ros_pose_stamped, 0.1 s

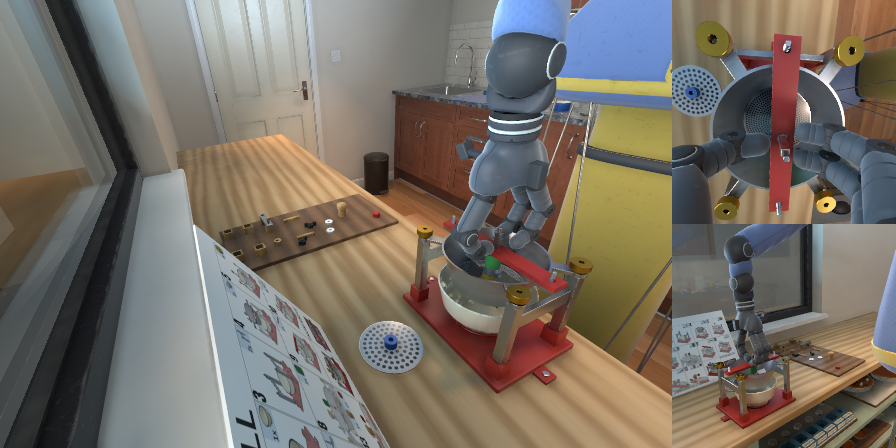R 607 36 163, -11 1 -99, -98 14 11, 24, tips 0 -26 159, 15 21 160, -15 21 160. Base. Camera 1030 261 455, -44 -75 -49, -84 54 -6
pose: {position: {x: 0.6073, y: 0.0359, z: 0.1628}, orientation: {x: 0.654, y: -0.754, z: -0.039, w: 0.038}}
gripper: {position: 0.0241}
thumb: {thumb_x: 0.0000, thumb_y: -0.0257, thumb_z: 0.1586}
index: {index_x: 0.0152, index_y: 0.0208, index_z: 0.1604}
middle: {middle_x: -0.0152, middle_y: 0.0209, middle_z: 0.1604}
base: {forward: 0.0000, left: 0.0000, turn_left: 0.000}

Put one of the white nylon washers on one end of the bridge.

pose: {position: {x: 0.6074, y: 0.0359, z: 0.1650}, orientation: {x: 0.654, y: -0.754, z: -0.039, w: 0.039}}
gripper: {position: 0.0348}
thumb: {thumb_x: 0.0000, thumb_y: -0.0301, thumb_z: 0.1586}
index: {index_x: 0.0152, index_y: 0.0276, index_z: 0.1603}
middle: {middle_x: -0.0152, middle_y: 0.0278, middle_z: 0.1604}
